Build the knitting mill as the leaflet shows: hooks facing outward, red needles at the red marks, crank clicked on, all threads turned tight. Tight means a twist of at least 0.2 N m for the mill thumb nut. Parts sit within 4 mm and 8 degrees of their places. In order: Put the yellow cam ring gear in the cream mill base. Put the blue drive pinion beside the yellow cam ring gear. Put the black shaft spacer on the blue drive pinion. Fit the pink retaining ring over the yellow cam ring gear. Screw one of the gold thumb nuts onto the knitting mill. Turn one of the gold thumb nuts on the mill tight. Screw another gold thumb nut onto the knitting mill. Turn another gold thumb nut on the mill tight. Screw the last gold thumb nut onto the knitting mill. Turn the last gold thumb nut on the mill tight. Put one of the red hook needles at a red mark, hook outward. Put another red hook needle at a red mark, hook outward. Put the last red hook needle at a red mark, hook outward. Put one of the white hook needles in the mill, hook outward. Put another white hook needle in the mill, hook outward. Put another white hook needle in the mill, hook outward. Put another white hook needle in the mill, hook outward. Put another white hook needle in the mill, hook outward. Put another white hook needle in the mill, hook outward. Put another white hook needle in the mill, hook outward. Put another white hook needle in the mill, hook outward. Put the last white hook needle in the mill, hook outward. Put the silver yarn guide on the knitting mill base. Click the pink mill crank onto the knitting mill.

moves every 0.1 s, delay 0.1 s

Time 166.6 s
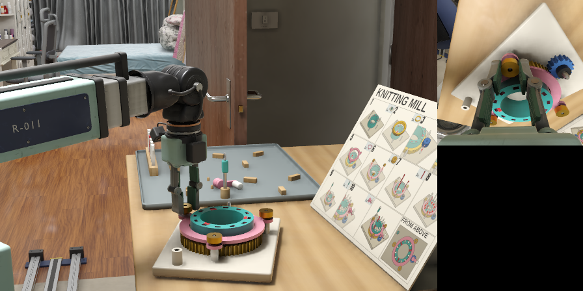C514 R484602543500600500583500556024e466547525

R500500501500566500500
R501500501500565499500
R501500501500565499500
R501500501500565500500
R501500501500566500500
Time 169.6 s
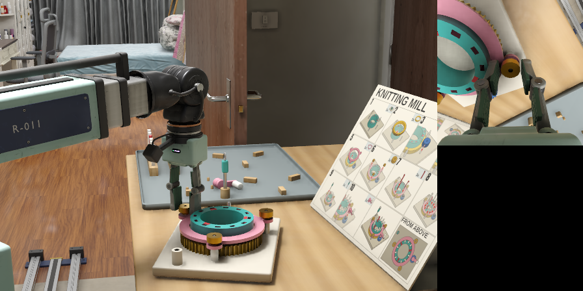C514 R484603543499600500413500549031e466547525

R500500500500437500500
R500500500500435500500
R500500500500435500500
R500500500500434500500
R500500500500435500500
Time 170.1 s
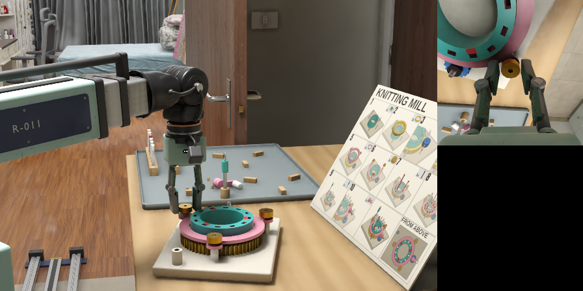C514 R484603543500600500408500461031e466547526

R500500500500435500500
R500500500500435500500
R500500500500434500500
R500500500500434500500
R500500500499435500500
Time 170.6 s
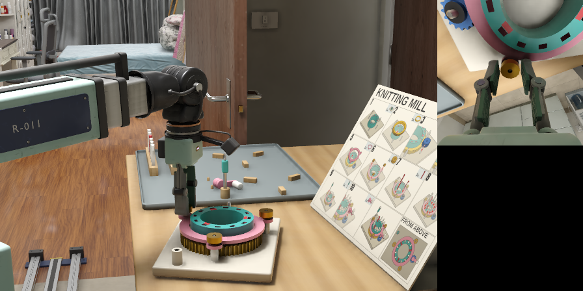C514 R484603543500600500481500402031e466547526

R500500500499435500500
R500500500500435500500
R500500500500435501500
R500500500500435501500
R500500500500434500500
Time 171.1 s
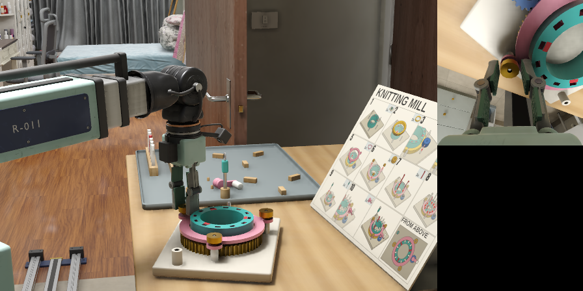C514 R484603543500600500571499430031e466547526

R500500500500434500500
R500500500500435500500
R500500500500435500500
R500500500500435500500
R500500500500434500500
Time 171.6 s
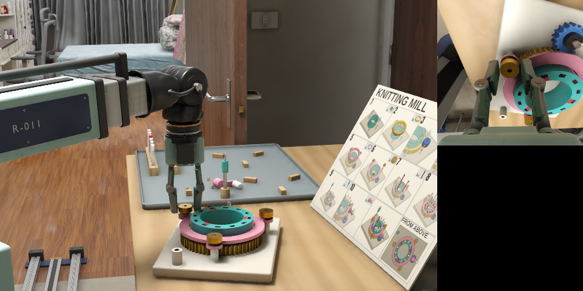C514 R484603543500600500598500520031e466547525

R500500500500434500500
R500500500500435500500
R500500500500435500500
R500500500500435500500
R500500500500438500500
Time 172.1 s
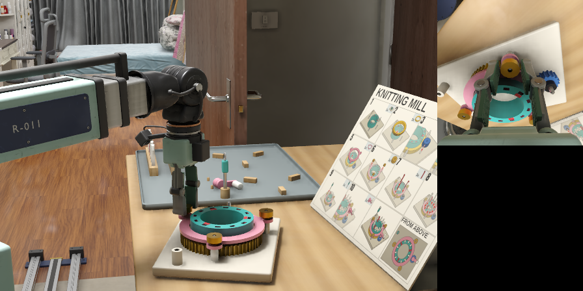C514 R484603543500600500538500593031e466547525

R500500500500456500500
hold
hold
hold
hold
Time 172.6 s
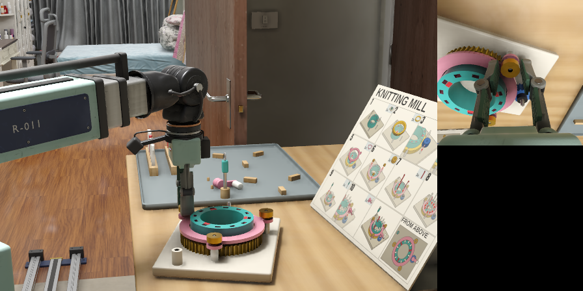C514 R484603543500600500481500598031e466547525

R500500500500500500469
hold
hold
hold
hold
hold
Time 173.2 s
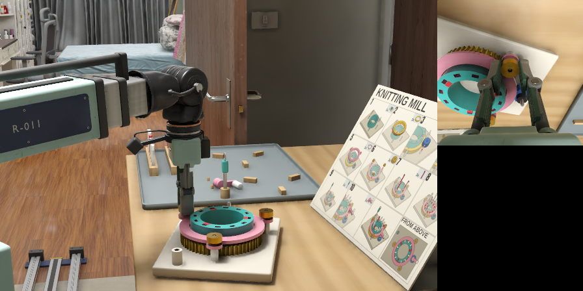C514 R484603543500600500480500598024e466547525

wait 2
R500500500500522500500
R500500500500544500500
R500500500500559500500
R500500500500563500500
R500500500500565500500
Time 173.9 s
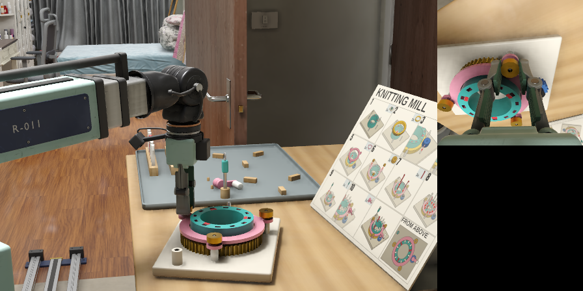C514 R484603543500600500530500596024e466547525

R500500500500565500500
R500500500500566500500
R500500500500565500500
R501500501500565500500
R501500501500565500500
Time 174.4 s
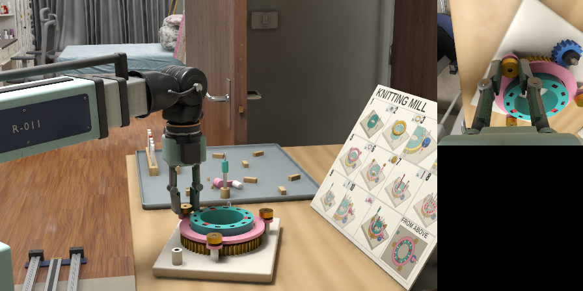C514 R484603543500600500596500529024e466547525

R501500501500566499500
R501500501500566499500
R501500501500566499500
R501500501500565499500
R501500500500565499500
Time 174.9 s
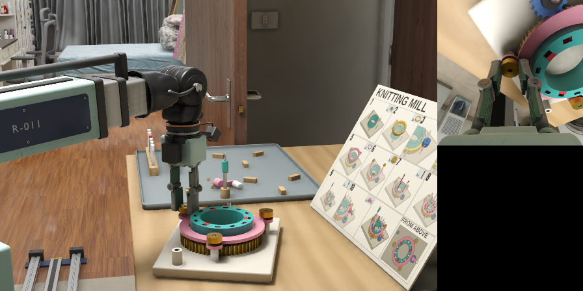C514 R484603543500600500577500436024e466547526

R501500500500565499500
R501500500500566499500
R501500500500566500500
R501500500500565500500
R501500500500565500500
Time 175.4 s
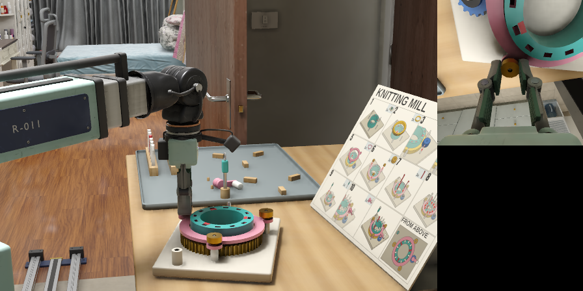C514 R484603543500600500490500401024e466547526

R501500500499565500500
R501500500499566500500
R501500500500566500500
R501500500500565500500
R501500500499565500500
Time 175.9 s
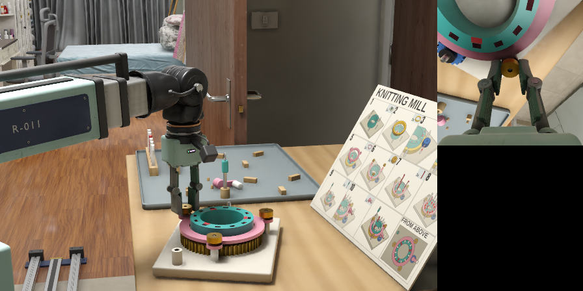C514 R484603543500600500412500453024e466547526

R501500499499565500500
R501500499499566499500
R501500499500562499500
R501500500500544499500
R500500500500523500510
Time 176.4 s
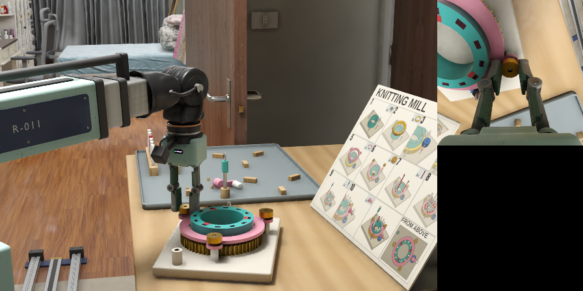C514 R484603543499600500411499545024e466547526

R500500500500508500507
hold
hold
R500500500500496499500
R500500500500478500500
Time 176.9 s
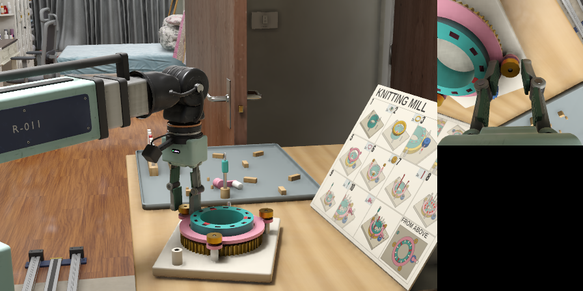C514 R484603543499600500417500555031e466547526

R500500500500457500500
R500500500500442500500
R500500500500436500500
R500500500500435500500
R500500500500435500500
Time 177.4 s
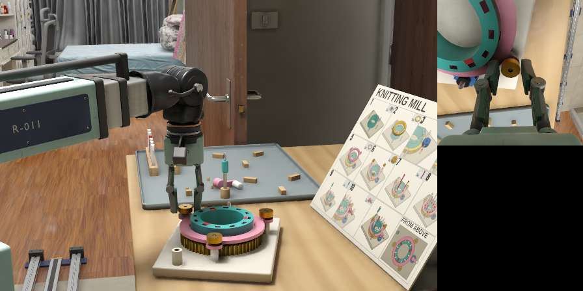C514 R484603543500600500401500489031e466547526

R500500500500435500500
R500500500500435500500
R500500500499435500500
R500500500499435500500
R500500500500434500500
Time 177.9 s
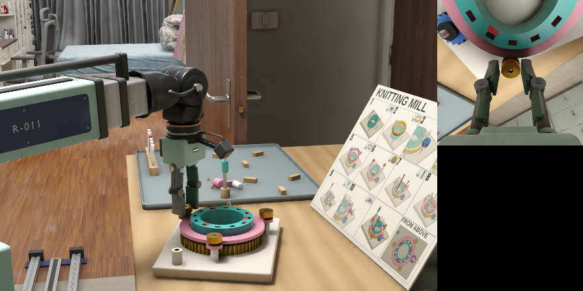C514 R484603543500600499454500411031e466547526

R500500500500434501500
R500500499500435501500
R500500500500435500500
R500500500500435500500
R500500500500434500500
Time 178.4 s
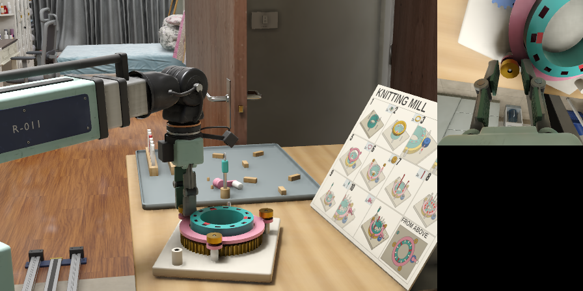C514 R484603543500600500548500412031e466547526

R500500500500435500500
R500500500500435500500
R500500500500435500500
R500500500500434500500
R500500500500434500500
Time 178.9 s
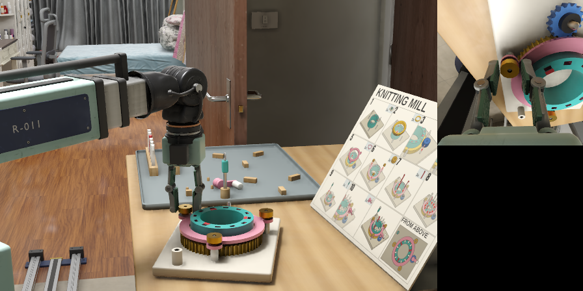C514 R484603543500600500600500491031e466547526

R500500500500435500500
R500500500500435500500
R500500500500435500500
R500500500500435500500
R500500500500435500500
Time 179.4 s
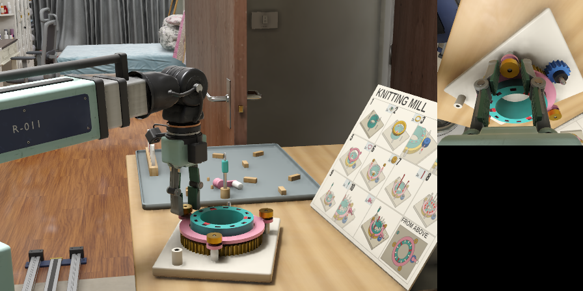C514 R484603543500600500563500578031e466547525

R500500500500434500500
R500500500500438500500
R500500500500456500500
hold
hold
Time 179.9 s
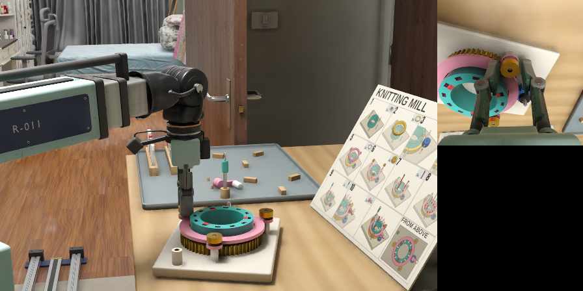C514 R484603543500600500483500599031e466547525

hold
hold
R500500500500500500469
hold
hold
hold
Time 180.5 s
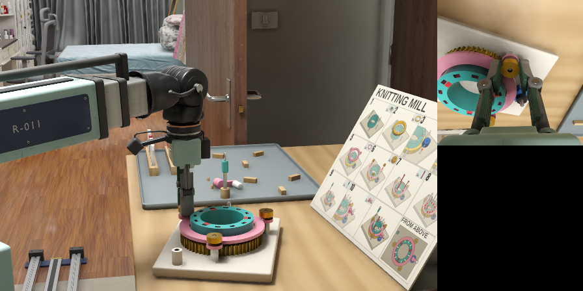C514 R484603543500600500480500598024e466547525

hold
hold
R500500500500522500500
R500500500500544500500
R500500500500559500500
R500500500500563500500
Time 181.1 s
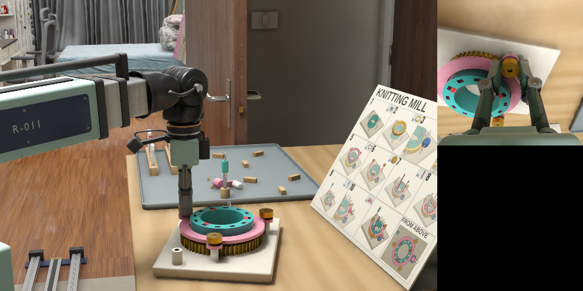C514 R484603543500600500502500600024e466547525

R500500500500565500500
R500500500500566500500
R500500500500566500500
R500500501500565500500
R501500501500565500500
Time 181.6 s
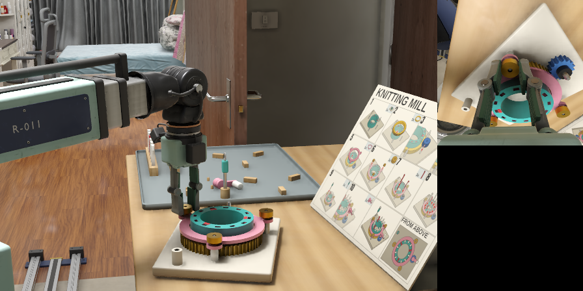C514 R484603543500600500583500555024e466547525

R501500501500565500500
R501500501500566500500
R501500501500566500500
R501500501500566500500
R501500501499565500500
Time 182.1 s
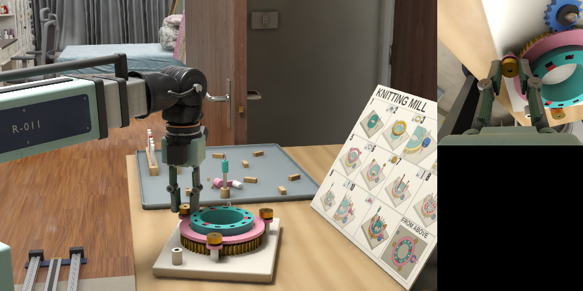C514 R484603543500600500592500461024e466547525

R501500501499565500500
R501500500500565499500
R501500500500566499500
R501500500500566499500
R501500500500565499500
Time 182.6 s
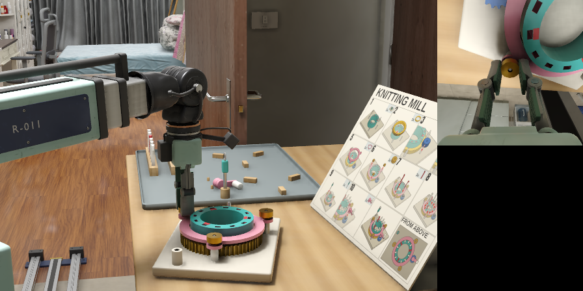C514 R484603543500600500519500402024e466547526

R501500500500565499500
R501500500500565499500
R501500500500566500500
R501500500500566500500
R501500500500566500500
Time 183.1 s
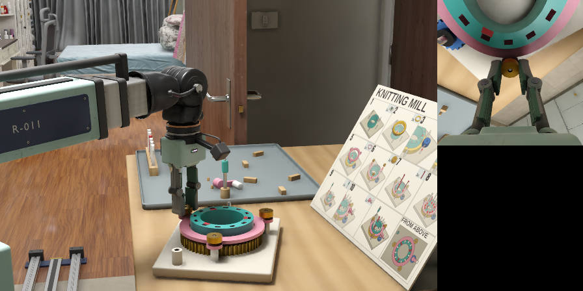C514 R484603543500600500429500429024e466547526

R501500500500565500500
R501500499500565500500
R501500499500565500500
R501500499499562500500
R501500500499544500500
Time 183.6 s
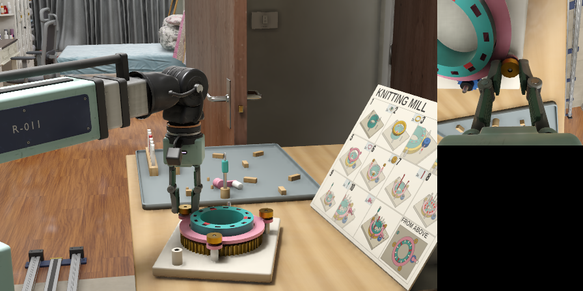C514 R484603543500600500402500519024e466547526

R500500500499523500510
R500500500500508500507
hold
hold
R500500500500496500500
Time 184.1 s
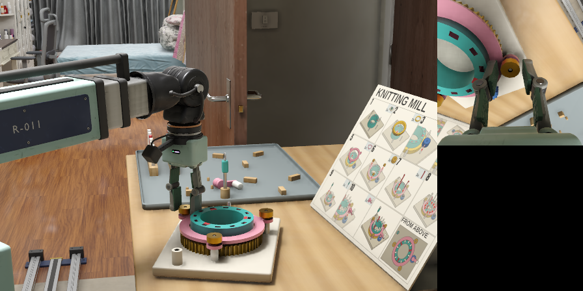C514 R484603543499600500417499556034e466547526

R500500500500478500500
R500500499500457500500
R500500499500442500500
R500500500500437500500
R500500500500435500500
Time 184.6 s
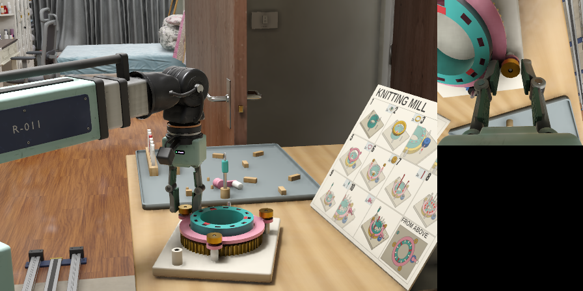C514 R484603543499600500402499518031e466547526

R500500500500435500500
R500500500500435500500
R500500500500435500500
R500500500500435500500
R500500500500434500500
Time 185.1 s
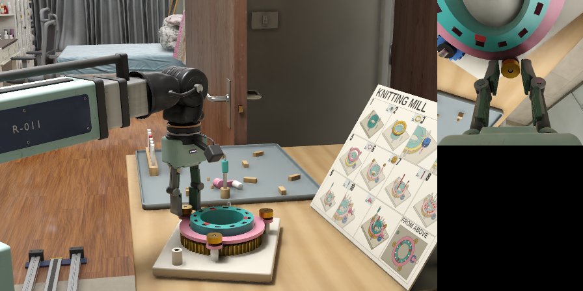C514 R484603543500600500430500429031e466547526

R500500500500434500500
R500500500500434500500
R500500500500435500500
R500500500500435500500
R500500500499435500500
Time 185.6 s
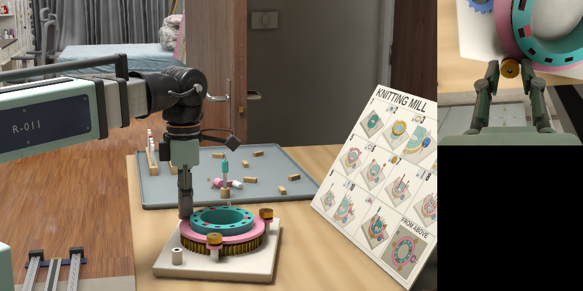C514 R484603543500600500521500402031e466547526

R500500500499435500500
R500500500500435500500
R500500500500435501500
R500500500500434500500
R500500500500434500500
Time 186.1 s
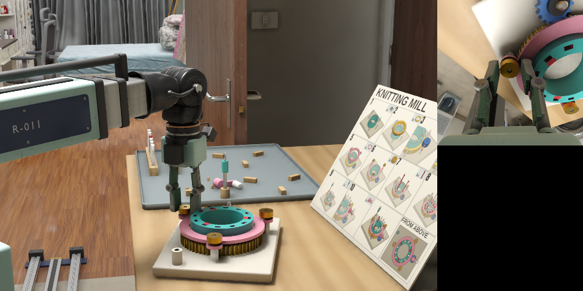C514 R484603543500600500593500462031e466547526

R500500500500435500500
R500500500500435500500
R500500500500435500500
R500500500500435500500
R500500500500435500500
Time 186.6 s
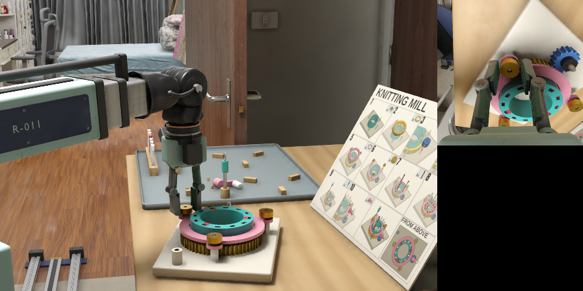C514 R484603543500600500583500556031e466547525

R500500500500434500500
R500500500500434500500
R500500500500438500500
R500500500500457500500
R500500500500477500500
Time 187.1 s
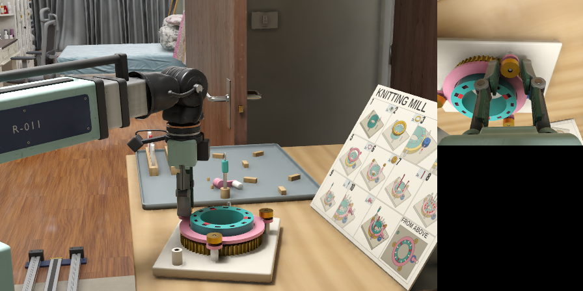C514 R484603543500600500500500600031e466547525

hold
hold
hold
R500500500500501500469
hold
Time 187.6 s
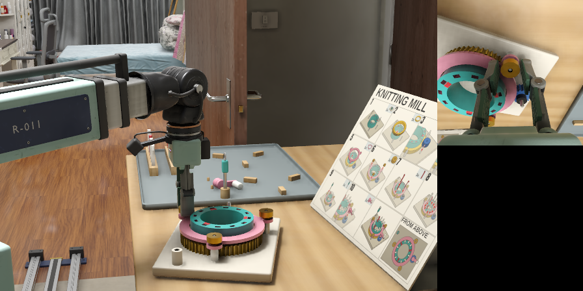C514 R484603543500600500480500598031e466547525

hold
hold
hold
hold
R500500500500521500500
R500500500500542500500
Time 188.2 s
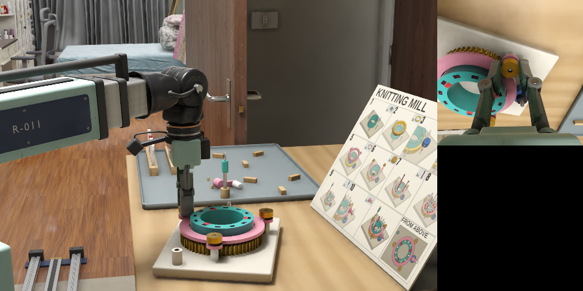C514 R484603543500600500480500598024e466547525

R500500500500558500500
R500500500500562500500
R500500500500564500500
R500500500500564500500
R500500500500564500500
